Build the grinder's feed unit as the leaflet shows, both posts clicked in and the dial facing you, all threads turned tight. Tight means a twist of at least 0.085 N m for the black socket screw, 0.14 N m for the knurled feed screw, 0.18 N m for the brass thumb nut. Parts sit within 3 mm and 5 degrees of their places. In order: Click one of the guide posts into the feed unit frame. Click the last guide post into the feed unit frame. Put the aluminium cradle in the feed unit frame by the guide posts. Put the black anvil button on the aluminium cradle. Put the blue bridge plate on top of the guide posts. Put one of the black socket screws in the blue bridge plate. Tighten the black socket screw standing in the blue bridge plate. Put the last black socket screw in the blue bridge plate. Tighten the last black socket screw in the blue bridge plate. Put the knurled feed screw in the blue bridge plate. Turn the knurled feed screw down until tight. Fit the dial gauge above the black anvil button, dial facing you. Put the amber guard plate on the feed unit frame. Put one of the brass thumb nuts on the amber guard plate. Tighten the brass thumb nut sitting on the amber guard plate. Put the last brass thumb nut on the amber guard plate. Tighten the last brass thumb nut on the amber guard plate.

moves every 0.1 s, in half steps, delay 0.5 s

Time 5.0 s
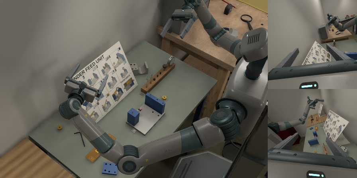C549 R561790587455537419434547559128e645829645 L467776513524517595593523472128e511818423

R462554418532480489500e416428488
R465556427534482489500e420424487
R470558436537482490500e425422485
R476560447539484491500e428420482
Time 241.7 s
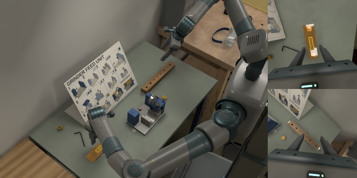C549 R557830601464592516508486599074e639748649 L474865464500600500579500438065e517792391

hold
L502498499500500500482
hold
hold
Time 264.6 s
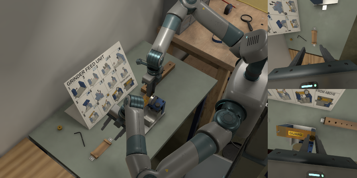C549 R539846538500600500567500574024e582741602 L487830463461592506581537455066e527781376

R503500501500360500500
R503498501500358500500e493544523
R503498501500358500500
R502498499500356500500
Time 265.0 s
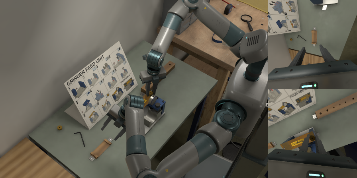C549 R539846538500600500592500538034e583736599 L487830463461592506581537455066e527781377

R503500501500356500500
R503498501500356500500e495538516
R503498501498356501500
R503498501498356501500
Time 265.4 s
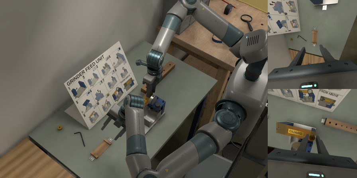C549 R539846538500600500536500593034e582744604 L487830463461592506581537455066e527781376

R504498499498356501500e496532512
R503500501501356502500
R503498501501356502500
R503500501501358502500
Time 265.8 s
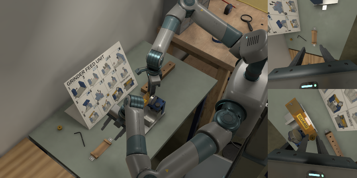C549 R539846538500600500470500595034e581749606 L487830463461592506581537455066e527781376

R503498501500358500500
R504498501500358500500e495528504
R504498501500356500500
R504498501500356500500
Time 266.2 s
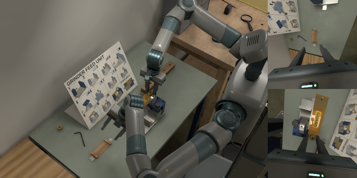C549 R539846538500600499412500547034e581754609 L487830463461592506581537455066e527781376

R503500501500356500500e497522503
R502498499500356500500
R503500501500356500500
R502498499500356500500
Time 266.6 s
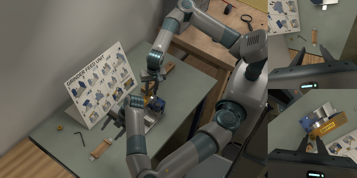C549 R539846538500600500407500463034e580759611 L487830463461592506581537455066e527781376

R503498501501356502500e496522501
R503498501501364502500
R504498501501400502500
R504498501500442500500
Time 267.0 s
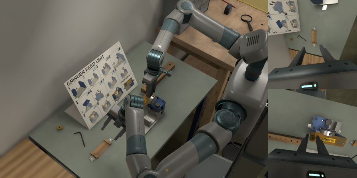C549 R539846538500600500460500408034e580763611 L487830463461592506581537455066e527781376

hold
R503498501500492500500
hold
hold
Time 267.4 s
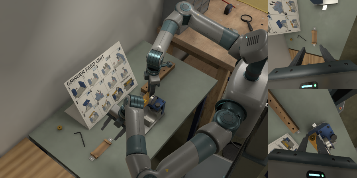C549 R539846538500600500534500406034e580766612 L487830463461592506581537455066e527781376

R503498501500542500466
R503498501500586500500e498490494
R503498501500624500500
R503498501500638500500
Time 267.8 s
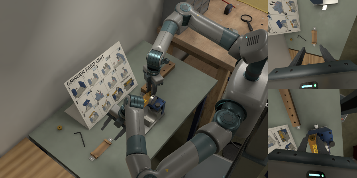C549 R539846538500600500549500413034e580766612 L487830463461592506581537455066e527781376

R503498501500642500500e500480494
R503498501500644500500
R503498501500644500500
R503498501500644500500e499480490
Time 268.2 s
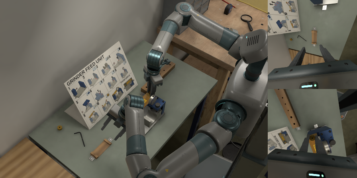C549 R539846538500600500527500404024e580765612 L487830463461592506581537455066e527781376

R503498501500644500500
R503498503500644500500e501474489
R503498503500644500500
R503498503500644500500
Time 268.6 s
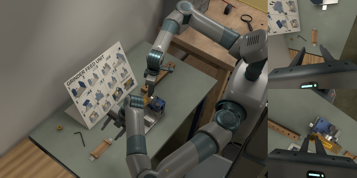C549 R539846538500600500453500412024e580762611 L487830463461592506581537455066e527781376

R503498503500644500500e501474489
R503498503500644500500
R505498503499644498500
R505498503499644498500e499474484
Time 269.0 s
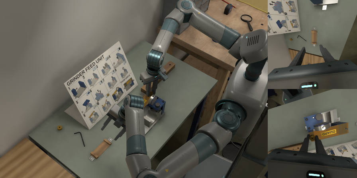C549 R539846538500600500405500470024e580758610 L487830463461592506581537455066e527781376

R505498503499644498500
R505498503499644498500
R505498503500644500500
R505498503500644500500e502466480
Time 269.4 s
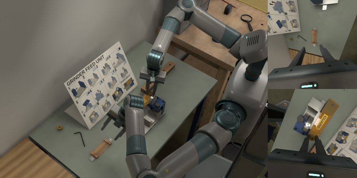C549 R539846538500600500411500545024e581754609 L487830463461592506581537455066e527781377

R505498503500644500500
R505498503500644500500
R504498501498644501500e502462476
R504498501498644501500
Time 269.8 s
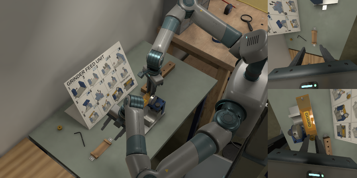C549 R539846538500600500468500595024e581749606 L487830463461592506581537455066e527781377

R504498501500644500500
R504498501500630500500
R504498501500558500500
R504498501500474500510
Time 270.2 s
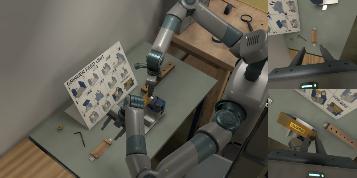C549 R539846538500600500534500594024e582744604 L487830463461592506581537455066e527781377

R504498501500404500500
R504498501498370501500e496538525
R503498501498360501500
R503500501498358501500
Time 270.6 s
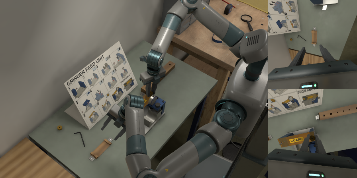C549 R539846538500600500593500537024e582737599 L487830463461592506581537455066e527781377

R503500501501358502500
R502500499501356502500
R503498501501356502500
R504498501500356500500
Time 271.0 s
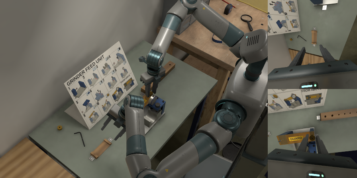C549 R539846538500600500568500573034e582742603 L487830463461592506581537455066e527781376

R503498501500356500500e496532512
R504498501500356500500
R502498499500356500500
R502498499500356500500
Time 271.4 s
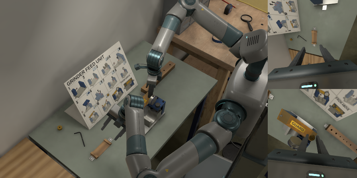C549 R539846538500600500498500600034e581748606 L487830463461592506581537455066e527781376

R502500499500356500500
R503498501500358500500e497528509
R503498501500358500500
R504498501500358500500
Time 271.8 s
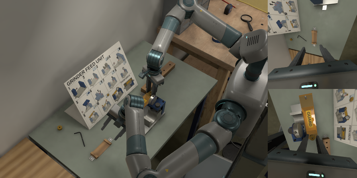C549 R539846538500600500436500577034e581752608 L487830463461592506581537455066e527781376

R504498501500356500500
R503500501500356500500e497524505
R503498501500356500500
R503498501500356500500
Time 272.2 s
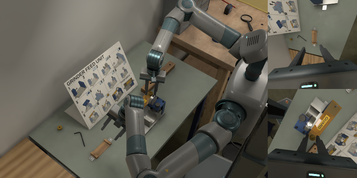C549 R539846538500600500400500510034e580757610 L487830463461592506581537455066e527781376

R504498501500356500500
R503500501500356500500e497522505
R503498501500356500500
R503498501500364500500
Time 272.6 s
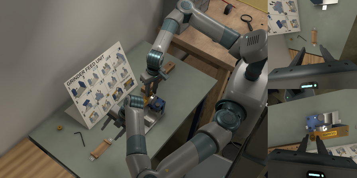C549 R539846538500600500422500438034e580761611 L487830463461592506581537455066e527781376

R502498499500400500500
R503498501501442502500
hold
hold
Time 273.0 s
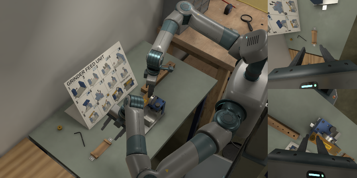C549 R539846538500600500497500400034e580765612 L487830463461592506581537455066e527781376

R504498501500498500500
hold
hold
R502500499498542501466
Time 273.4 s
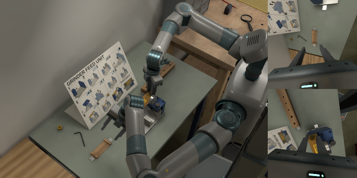C549 R539846538500600500548500412034e580767612 L487830463461592506581537455066e527781376

R502500499498586501500e501486497
R503500501500624500500
R503498501500638500500
R503498501500642500500
R503498501500642500500
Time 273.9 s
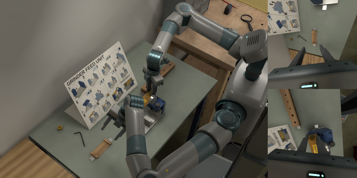C549 R539846538500600500549500413034e580767612 L487830463461592506581537455066e528781376

R503498501500644500500e500482494
R503498501500644500500
R503498501500644500500
R503498503500644500500e501474491
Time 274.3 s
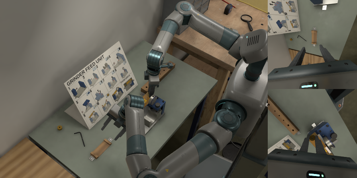C549 R539846538500600500490500401024e580763612 L487830463461592506581537455066e527781376

R503498503500644500500
R503498503500640500500
R503498503500616500500
R503498503500588500500
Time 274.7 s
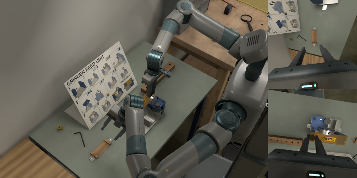C549 R539846538500600500423500436024e580760611 L487830463461592506581537455066e527781376

R505498503500564500500
R505498503500552500500
R505498503500548500500
R505498503500552500500e501488496
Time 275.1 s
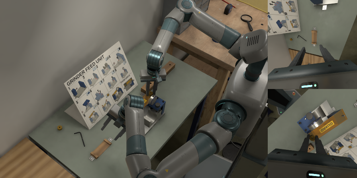C549 R539846538500600500400500507024e580757609 L487830463461592506581537455066e527781376

R505498503500576500500
R505498503499604498500
R505498503499628498500
R505498503498638501500e502472487
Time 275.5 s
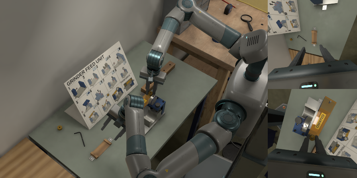C549 R539846538500600500410500543024e581755609 L487830463461592506581537455066e527781377

R505498503498642501500
R505498503500644500500
R505498503499644498500e501466478
R505498503499644498500
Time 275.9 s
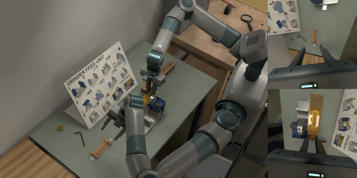C549 R539846538500600500435500576024e581752608 L487830463461592506581537455066e527781376

R504498501499644498500
R504498501500644500500
R504498501500644500500
R504498501500630500500
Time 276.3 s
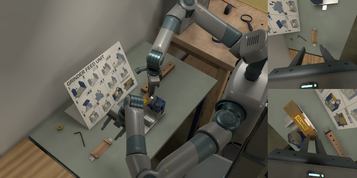C549 R539846538500600500506500600024e581747605 L487830463461592506581537455066e527781377

R504498501500558500500
R504498501500474500510e497510503
R504498501500404500500
R504498501500372500500
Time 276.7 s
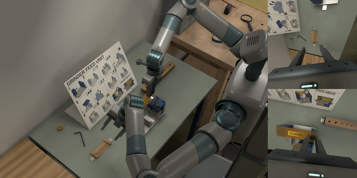C549 R539846538500600500567500574024e582742603 L487830463461592506581537455066e527781377

R503498501500360500500
R503500501500358500500e492544522
R503500501500356500500
R503500501500356500500
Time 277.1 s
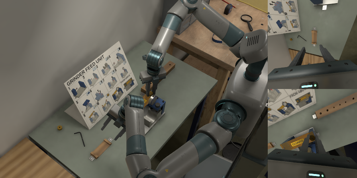C549 R539846538500600500590500544034e582740601 L487830463461592506581537455066e527781377

R504498499498356501500e495538516
R503498501498356501500
R503498501498356501500
R503498501500356500500
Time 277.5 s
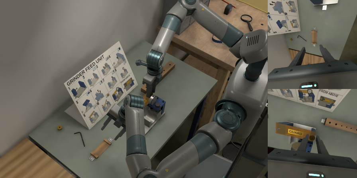C549 R539846538500600500536500593034e581746605 L487830463461592506581537455066e527781376

R503498501501356502500e497528509
R502498499501356502500
R504498501500358500500
R504498501500358500500
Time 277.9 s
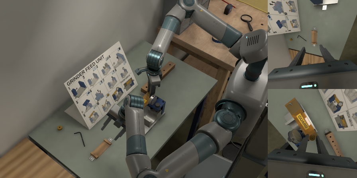C549 R539846538500600500470500595034e581750607 L487830463461592506581537455066e527781376

R503500501500358500500
R503500501500356500500e496528506
R503500501500356500500
R503498501500356500500
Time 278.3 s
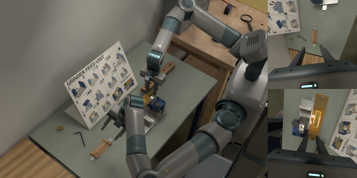C549 R539846538500600500407500538034e581756609 L487830463461592506581537455066e527781376

R502498499500356500500e497522503
R504498501500356500500
R503498501500356500500
R503498501500356500500
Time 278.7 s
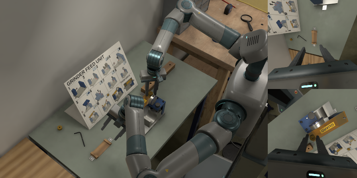C549 R539846538500600500404500472034e580760611 L487830463461592506581537455066e527781376

R503498501500356500500e496520501
R504500499501364502500
R503498501501400502500
R504498501500442500500
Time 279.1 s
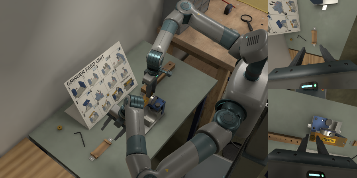C549 R539847538500600500460500408034e580764612 L487830463461592506581537455066e527781376

R503498501500476500500
hold
hold
hold
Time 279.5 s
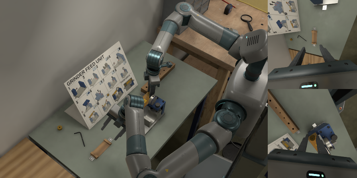C549 R539847538500600500526500403034e580766612 L487830463461592506581537455066e527781376

R504498501500542500466
R504498501500586500500e501486497
R503498501500622500500
R503498501500638500500
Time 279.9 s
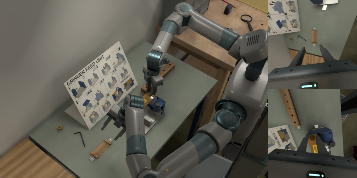C549 R539846538500600500549500413034e580767612 L487830463461592506581537455066e528781376

R503498501500642500500
R503498501500644500500
R503498501500644500500e500480494
R503498501500638500500
